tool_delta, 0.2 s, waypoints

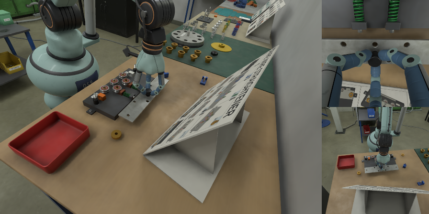R -3 362 467, -1 100 0, 83 1 55, 16, tips 0 -15 145, 12 7 145, -16 10 146. Base. Camera 423, 8 68 73, 99 -12 0

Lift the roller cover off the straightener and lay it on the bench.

R498501529499500500507t500528482i467482471m535478470 B500500500
